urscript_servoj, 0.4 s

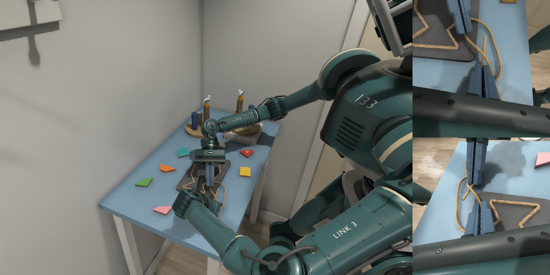R joints 38 32 -50 81 -84 69 -74, 461 -64 37, -11 77 -63, 99 13 -1, 2. L joints 58 28 -82 75 -69 61 -81, 444 15 21, -25 -66 -70, -93 36 -1, 2. Torso joints 403. Base. Camera 394 585 673, 11 -82 -56, -99 -14 2
servoj([0.6615, 0.5554, -0.8756, 1.4110, -1.4663, 1.1994, -1.2889]) # right
rq_move(251) # right
servoj([1.0104, 0.4871, -1.4323, 1.3071, -1.2102, 1.0572, -1.4196]) # left
rq_move(249) # left
set_torso([0.403])
set_base([0.000, 0.000, 0.0000])

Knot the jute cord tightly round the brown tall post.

servoj([0.7557, 0.4273, -0.9148, 1.1906, -1.4271, 1.3357, -1.4726]) # right
rq_move(255) # right
servoj([0.9026, 0.4274, -1.2879, 1.0664, -0.9660, 1.2498, -1.7497]) # left
rq_move(254) # left
set_base([0.000, 0.000, 0.0001])
